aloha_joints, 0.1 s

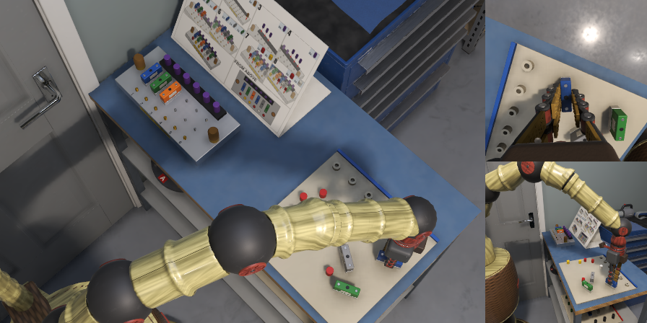R joints 18 36 24 69 0 51 40, 695 -219 54, 0 0 -100, -85 -52 0, 17. Torso joints 250. Camera 185 -400 1658, 22 33 -92, 80 -60 -3
[0.320, 0.622, 0.413, 1.207, 0.001, 0.894, 0.703, 0.13, 0.250]

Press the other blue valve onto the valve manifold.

[0.307, 0.570, 0.408, 1.235, 0.006, 0.916, 0.696, 0.00, 0.250]
